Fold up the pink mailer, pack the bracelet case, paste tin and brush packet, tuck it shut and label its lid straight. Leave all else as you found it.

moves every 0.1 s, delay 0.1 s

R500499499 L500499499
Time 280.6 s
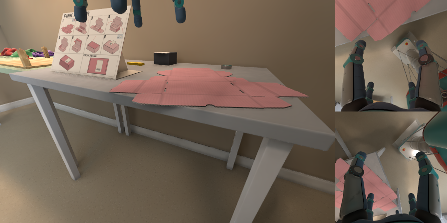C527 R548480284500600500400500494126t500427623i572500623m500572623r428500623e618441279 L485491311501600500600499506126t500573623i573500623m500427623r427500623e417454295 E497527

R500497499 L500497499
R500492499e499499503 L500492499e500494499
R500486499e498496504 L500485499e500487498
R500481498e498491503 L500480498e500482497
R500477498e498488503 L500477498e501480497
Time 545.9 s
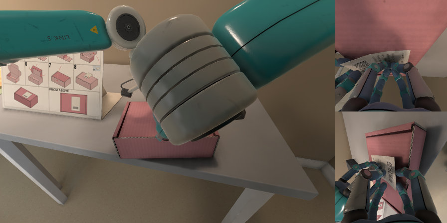C536 R504552309502574567431549448045t500470623i528500623m500528624r472500623e566488298 L505553328551586502438536570003t500507622i508500623m500491623r491500624e416505289 E500536

R501485483
R505474486498500501500e503486503
R519470492493500500500
R534471496488500500500r499500500
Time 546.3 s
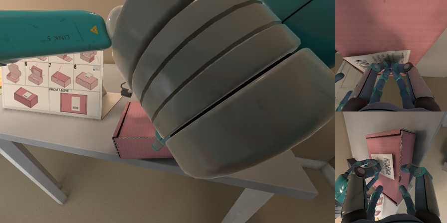C536 R506544302501576565430548446060t500463623i536500623m500536623r464500623e569483299 L505553328551586502438536570003t500507622i508500623m500491623r491500624e416505289 E500536

R543475500485499500500
R546478502484499500500e562474491 Lt500515506
R546480503483500500500e562472485 Li508500504
R547480503483500500500e561475478
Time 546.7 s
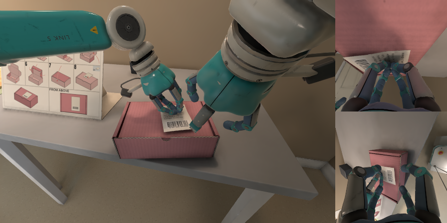C536 R524534302501588547431534437060t500463623i537500623m500537623r463500623e595472295 L505553328551586502438536570003t500507622i508500623m500491623r491500624e416505289 E500536

R546481503484499500500e556476473 Le502503499
R544482503484499500500e549477470 Le500503498
R538484503486499500500e537483473 Li509500504
R529488502490500500500e525488479
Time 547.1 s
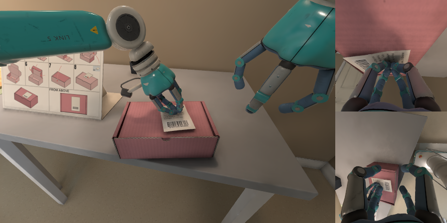C536 R543527302500597525431518430060t500463623i537500623m500537623r463500623e616463283 L504553328551586502438536570003t500508623i508500623m500491623r491500624e416505289 E500536

R516494501494500500500
R505498501 Lt500515506
hold
hold
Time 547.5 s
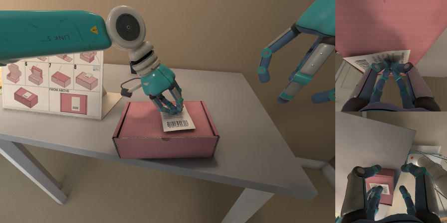C536 R549525302499598517431512428060t500463623i537500623m500537623r463500623e619461280 L505553328551586502438536570003t500508623i508500623m500491623r491500624e416505289 E500536

R499505505499507500500t500496500i504500500m500504500r496500500
R498511509497514501500t500488500i513500500m500513500r487500500
R497515511496517501500t500480500i520500500m500521500r480500500
R496514510496517501500t500476500i526500500m500526500r474500500
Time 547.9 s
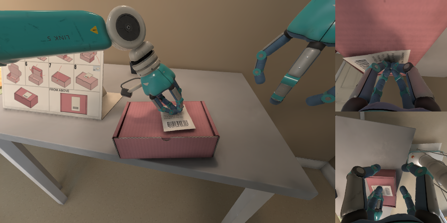C536 R548528305501599515422510438074t500456623i543500624m500543624r457500623e617464283 L505553328551586502438536570003t500508623i508500623m500491623r491500624e416505289 E500536

R495513509496517500500t500475500i526500499m500526499r474500500
R495513509496517500500t500482500
R494513509497517500500t500491499 Li510500504
R494513509497517500500
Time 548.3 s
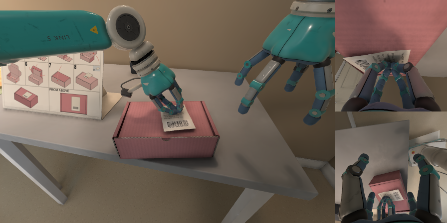C536 R546534308503600508409507459126t500428624i571500623m500571623r428500623e612469286 L505553328551586502438536570003t500508623i508500623m500491623r491500624e416505289 E500536

R493513509497517499500i501500500
R492514508497516499500
R489518508497516499500 Lt500515505i510500503
R488522509498515499500
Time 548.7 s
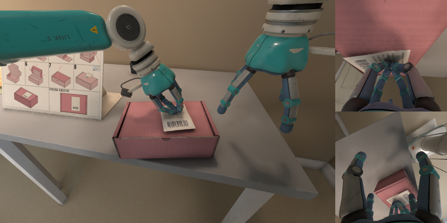C536 R543541312506600503402506483126t500428623i573500623m500573623r427500623e606474290 L505553328551586502438536570003t500508623i508500623m500491623r491500624e416505289 E500536

R488523508499509499500e482514508
R490520505e488510505 Li510500504
R494512502 Lt500515506
hold
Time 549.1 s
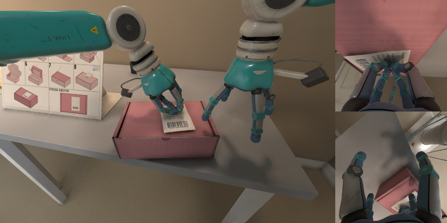C536 R539550314507600500400507494126t500427623i573500623m500573623r427500623e601479292 L505553328551586502438536570003t500508622i509500622m500491623r491500624e416505289 E500536

hold
hold
R499504501 Li510500505
R498509501
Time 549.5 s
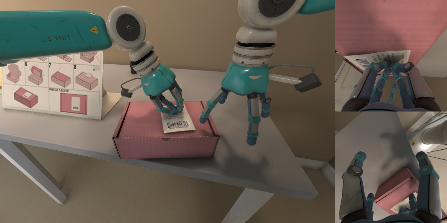C536 R538550314507600501400507494126t500427623i573500623m500573623r427500623e600480292 L505553328551586502438536570003t500508622i509500622m500491623r491500624e416505289 E500536

R497509500
R496505500
R494502500
R494500500
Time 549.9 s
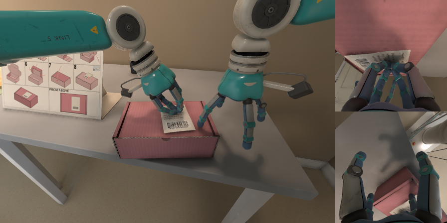C536 R537554314507600501400507494126t500427623i573500623m500573623r427500623e598482293 L505553328551586502438536570004t500508622i509500623m500491623r491500624e416505289 E500536

R494499500
R495498500 Lt500514507
R497499500
R499499500 Li510500505
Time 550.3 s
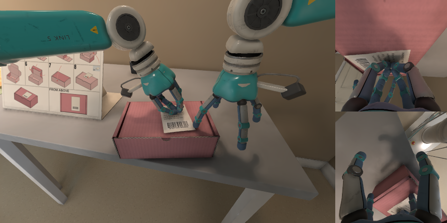C536 R534554314507600501400507494126t500427623i573500623m500573623r427500623e597482293 L505553328551586502438536570003t500508623i509500623m500491623r491500624e416505289 E500536

hold
hold
R505499501 Lt500514505
R509499501
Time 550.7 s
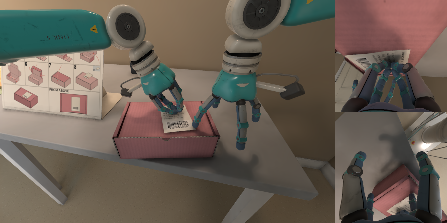C536 R534554314507600501400507494126t500427623i573500623m500573623r427500623e597482293 L504553328551586502438536570003t500508624i509500624m500491623r490500624e416505289 E500536

R508502501 Li510500504
R504505500
R502504500 Lt500514505
Lt500514505
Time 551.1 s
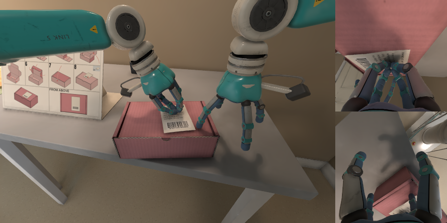C536 R537555314507600500400507494126t500427623i573500623m500573623r427500623e599482292 L504553328551586502438536570003t500508623i509500624m500491623r490500624e416505289 E500536

Lt500514504i510500503
hold
R500500501
R498500501 Lt500513505
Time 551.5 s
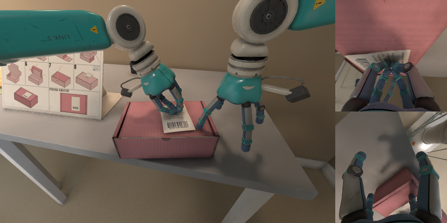C536 R537555314507600501400507494126t500427623i573500623m500573623r427500623e599482292 L505553328551586502438536570004t500508622i509500623m500491623r490500624e416505289 E500536

R496500500m500499501
R495499500
R494500500
R494500500
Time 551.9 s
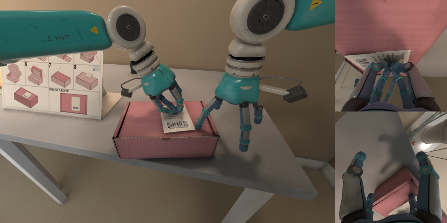C536 R536555314507600501400507494126t500427623i573500623m500572624r427500623e598483293 L505553328551586502438536570004t500508622i509500623m500491623r490500624e416505289 E500536

R495500500m500501500 Li509500505
hold
R498501500m500505498
Rm500506497
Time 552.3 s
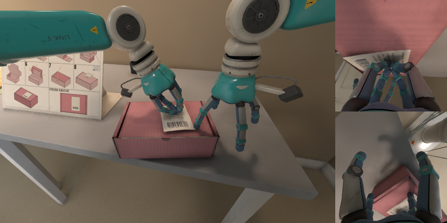C536 R534555314507600501400507493126t500427623i573500623m500568625r427500623e597483293 L505553328551586502438536570004t500509622i509500623m500491623r490500624e416505289 E500536

Rm500507497 Lt500512506
Rm500508496
Rm500509496 L498506500t500512505
R499500500m500510496 L498504500t500512505
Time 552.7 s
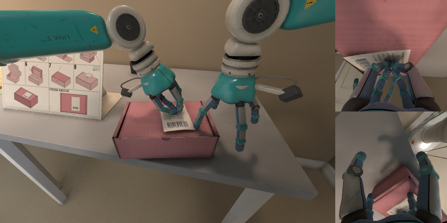C536 R534555314507600501400507493126t500428623i573500623m500568625r427500623e597483293 L505553328551586502438536570004t500508623i509500624m500491623r490500624e416505289 E500536

Rm500510496 L498503500
R498500500500501500500m500511495 L498502500
Rm500511495 L498502500t500511504i509500503
Rm500512495 Lt500510504
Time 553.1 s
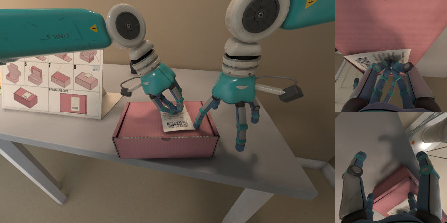C536 R534555314507600500400507494126t500428623i573500623m500570624r427500623e597483293 L504553328551586502437535569005t500510624i510500625m500491623r491500624e416505289 E500536

Lt500509503
Rm500512495 Lt500508503i507500502
Lt500507503i506500502
R500499500m500512494
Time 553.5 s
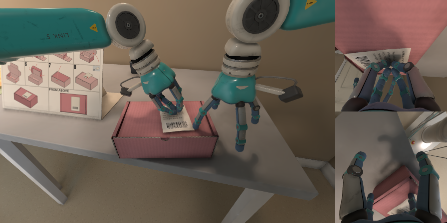C536 R534555314507600500400507494126t500428623i573500623m500571624r427500623e597483293 L504552328551586502437535569006t500511624i511500624m500491623r491500624e416505289 E500536

R503499500 L498501500t500506503i504500502
R505499500 L498494500t500505502i504500501
R505499500 L496486498i503500501
R503499499m500504497 L487485491t500501500i498500499
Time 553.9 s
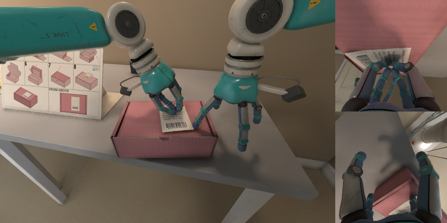C536 R536555314507600500400507494126t500428623i573500623m500580620r427500623e598482292 L504551327550586501437535569010t500514626i514500625m500491623r491500624e415503289 E500536

Rm500497501 L476491482t500495498i495500498
Rm500492504 L468496477t500494498
Rm500492504 L467498476t500495498i496500499
L470500477i498500499
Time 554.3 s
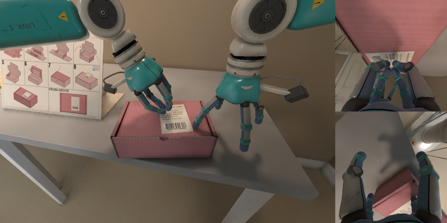C536 R537555314507600500400507494126t500427623i573500623m500577621r427500623e599482292 L493548320550586502437535569006t500511624i511500624m500491623r491500624e401504284 E500536

L476502481
Rm500498501 L485507488
L493512495
L498515498
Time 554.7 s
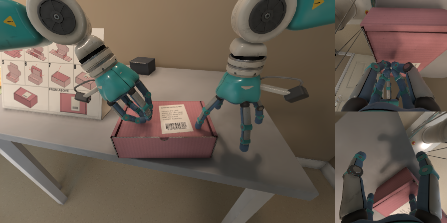C536 R537555314507600500400507494126t500428623i573500623m500574623r427500623e599483292 L485550313550586502437535569005t500509624i509500623m500491623r491500624e393505280 E500536

L500514499
L500509499
hold
hold
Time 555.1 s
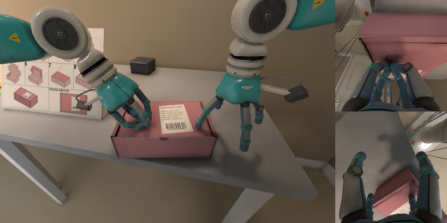C536 R537555314507600501400507494126t500428623i573500623m500573623r427500623e599483292 L484554314551586502437535570002t500507622i508500622m500491623r491500624e394507279 E500536

Lt500503502
L500504498i501500501
L500496498t500504502
L502488499499500502500t500509502i506500502m500496500r496500500
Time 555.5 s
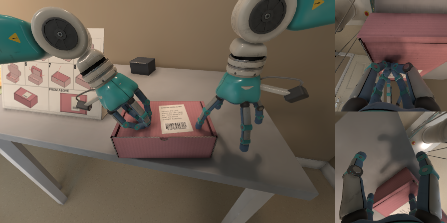C536 R537555314507600500400507494126t500428623i573500623m500573623r427500623e599483292 L484554314550586502437535570003t500507622i508500623m500491623r491500624e393507279 E500536

L510487505499499507500t500518501i513500501m500487500r488500500
L519492511499498514500t500519500i520500500m500479500r480500500
L524497514499497517500t500518499i521500499m500478500r479500500
L524497515500497518500r484500500
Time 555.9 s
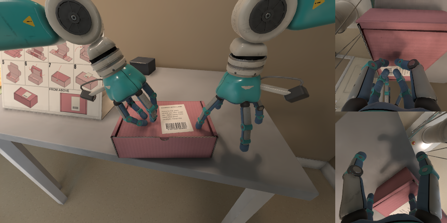C536 R537555314507600500400507494126t500428623i573500623m500573623r427500623e599482292 L489551317538593501432527568034t500526624i522500624m500478623r479500623e406501288 E500536

R500500499 L523497515500497518500
R500501499 L524498514500496517500
L524499513500496517500
L521501512501497516500
